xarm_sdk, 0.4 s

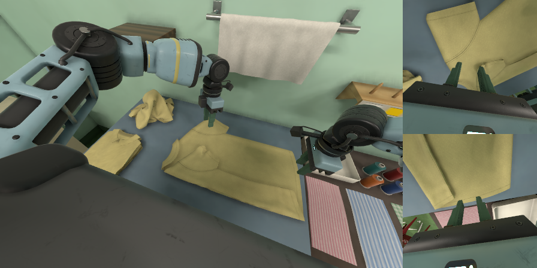R 479 -223 95, 0 0 -100, 100 1 0, 30. L 561 135 108, -17 1 -98, -74 -66 13, 38. Base. Head 20 52. Camera 180 26 517, 58 21 -78, 35 -94 0
right.set_servo_cartesian([478.8, -223.2, 94.6, 179.8, 0.1, 90.5])
right.set_gripper_position(228)
left.set_servo_cartesian([560.9, 134.6, 108.3, 172.7, 6.9, -49.0])
left.set_gripper_position(293)
base.move(0.0, 0.0, 0.0)
head.move(20.2, 51.6)

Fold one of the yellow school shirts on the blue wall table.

right.set_servo_cartesian([498.9, -223.6, 85.9, 179.7, 0.1, 90.5])
left.set_servo_cartesian([567.2, 133.3, 90.3, 174.5, 3.9, -62.4])
left.set_gripper_position(270)
base.move(0.1, 0.0, 0.0)
head.move(20.1, 51.5)
